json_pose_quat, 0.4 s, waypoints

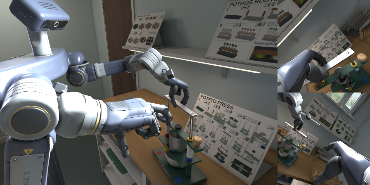R 380 -350 440, 36 24 -90, 84 34 43, 96, tips 15 -12 123, 24 105 124, 7 106 126, -10 40 66, -21 39 60. L 554 -6 344, 3 0 -100, -96 -27 -3, 18, tips 15 -31 124, 24 -64 125, 7 -63 126, -10 -43 56, -22 -42 51. Base. Camera 358 -678 675, 3 93 -37, 100 -6 -6
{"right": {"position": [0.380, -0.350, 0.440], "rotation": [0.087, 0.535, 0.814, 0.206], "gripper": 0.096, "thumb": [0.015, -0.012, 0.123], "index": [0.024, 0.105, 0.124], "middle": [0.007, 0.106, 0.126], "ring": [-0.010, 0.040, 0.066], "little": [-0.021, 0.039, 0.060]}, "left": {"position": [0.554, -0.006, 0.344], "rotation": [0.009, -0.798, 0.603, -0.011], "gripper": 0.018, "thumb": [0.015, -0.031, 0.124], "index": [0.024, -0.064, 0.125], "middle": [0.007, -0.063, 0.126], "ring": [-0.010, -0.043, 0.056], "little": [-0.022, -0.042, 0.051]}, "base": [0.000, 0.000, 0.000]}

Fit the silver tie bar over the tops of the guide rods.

{"right": {"position": [0.380, -0.350, 0.439], "middle": [0.007, 0.107, 0.126], "ring": [-0.010, 0.040, 0.065], "little": [-0.021, 0.039, 0.059]}, "left": {"position": [0.554, -0.006, 0.336], "rotation": [0.009, -0.798, 0.602, -0.011], "gripper": 0.017, "thumb": [0.015, -0.030, 0.124], "index": [0.024, -0.065, 0.125], "middle": [0.006, -0.064, 0.126], "little": [-0.021, -0.041, 0.051]}}
